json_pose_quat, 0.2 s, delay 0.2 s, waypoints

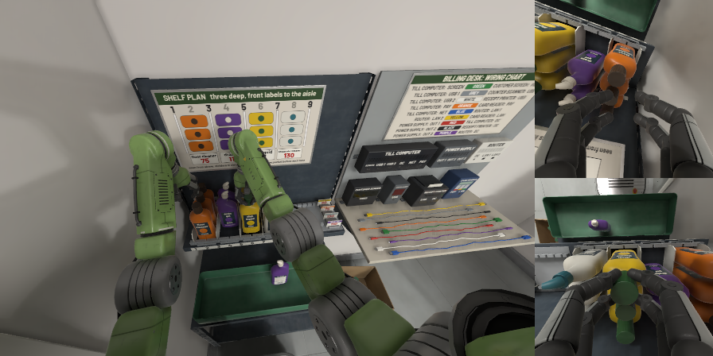R 613 13 1152, -1 0 -100, 0 100 0, 7, tips 19 -10 145, 18 13 146, -18 13 145, -18 -11 146. L 613 243 1210, 30 2 -95, -28 96 -7, 29, tips 19 23 147, 18 -23 147, -18 -23 147, -18 23 147. Base. Camera 121 -8 1687, 75 -8 -65, -11 -99 0
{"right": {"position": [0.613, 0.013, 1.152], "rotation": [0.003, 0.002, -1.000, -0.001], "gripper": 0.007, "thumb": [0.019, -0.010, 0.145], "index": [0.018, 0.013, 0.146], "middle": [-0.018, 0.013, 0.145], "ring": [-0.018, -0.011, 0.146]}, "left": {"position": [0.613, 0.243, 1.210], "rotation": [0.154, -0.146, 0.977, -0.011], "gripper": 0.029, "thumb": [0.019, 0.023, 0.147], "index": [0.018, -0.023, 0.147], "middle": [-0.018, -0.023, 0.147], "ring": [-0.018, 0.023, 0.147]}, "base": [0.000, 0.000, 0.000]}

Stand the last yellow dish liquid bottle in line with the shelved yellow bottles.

{"right": {"position": [0.613, 0.013, 1.128], "rotation": [0.002, 0.002, -1.000, 0.000], "gripper": 0.000, "thumb": [0.017, 0.008, 0.136], "index": [0.020, -0.018, 0.128], "middle": [-0.016, -0.016, 0.129], "ring": [-0.016, 0.019, 0.128]}, "left": {"position": [0.613, 0.243, 1.211], "rotation": [0.146, -0.147, 0.978, -0.010], "thumb": [0.018, 0.023, 0.146], "middle": [-0.018, -0.024, 0.146]}}
